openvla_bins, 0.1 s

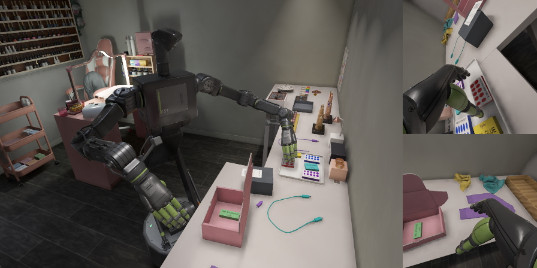R -79 218 743, 39 62 69, 56 43 -71, 96, tips 15 -12 123, 21 106 124, 4 106 125, -13 107 122, -28 104 102. L 465 114 1303, 30 90 31, 36 -41 84, 94, tips 15 8 124, 21 -101 125, 4 -101 126, -12 -102 121, -28 -98 105. Base. Camera 774, -5 -89 -46

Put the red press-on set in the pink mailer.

128 128 128 128 128 128 255 128 128 128 128 128 128 128 128 128 128 128 128 128 128 128 128 137 132 128 128 128 248 128 128 128 128 128 128 128 128 128 128 128 128 128 128 128 128 128 128
